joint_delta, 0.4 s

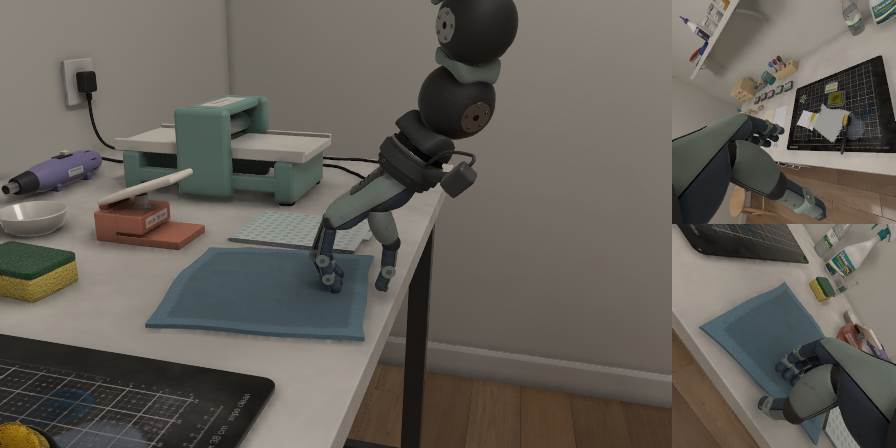R joints 123 11 6 124 30 30 36, 433 -292 16, -5 3 -100, 81 -59 -6, 33, tips 12 17 104, 18 62 105, 3 63 105, -11 62 102. L joints 138 -14 63 55 71 -25 -19, 558 -70 370, 0 0 -100, -100 0 0, 81, tips 13 10 103, 18 -89 104, 3 -89 105, -11 -90 102. Torso joints 720. Camera 747 209 275, -47 -82 -32, -87 49 1

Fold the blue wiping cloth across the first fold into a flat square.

R478429554508595463682501t500500500i500500500m500501500r500500500 L500500500499500500500500
